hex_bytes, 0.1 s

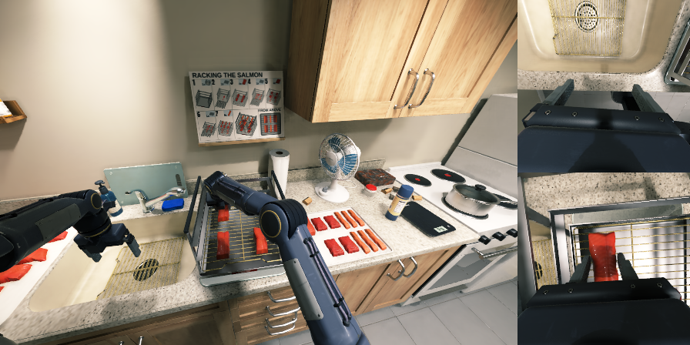R -168 571 601, -6 91 40, 99 0 15, 50. L -462 531 334, 0 100 1, 99 0 14, 110. Base. Head -8 32. Camera 888, 0 53 85, 100 0 0

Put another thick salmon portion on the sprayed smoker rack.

7C87F889D800800800994800800800800800800000800800800800800
